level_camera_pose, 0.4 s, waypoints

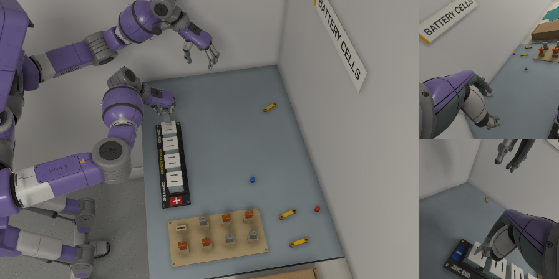R -193 1032 854, 1 100 4, 99 -1 15, 11, tips 15 29 124, 15 65 125, 6 45 64, -10 43 56. L -65 888 945, 0 100 0, -96 0 29, 59, tips 15 -10 124, 24 -84 125, 7 -84 125, -10 -40 66. Base. Camera 1179, -3 82 58, 100 4 0
R452758463501600504599499515011t500500500i500500500m500500500r500500500 L484722486500600500404500529059t500500500i500500500m500500500r500500500 B500500500

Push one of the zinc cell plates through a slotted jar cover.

R452760463501600504599499515000t501512496i502488496r500500501 Li500501500m500501500
